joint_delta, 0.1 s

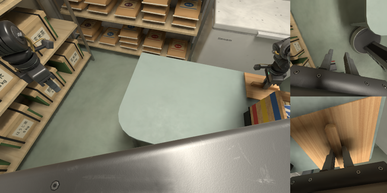R joints 71 53 -124 25 -56 21 12, 420 -783 36, -11 -24 -97, 90 -43 0, 20. L joints 115 41 -117 121 -71 11 118, 460 280 261, 0 -1 -100, -76 -64 0, 31. Torso joints 809. Camera 115 -12 687, 48 -9 -87, -18 -98 0

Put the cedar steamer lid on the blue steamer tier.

R504503502506498495499489
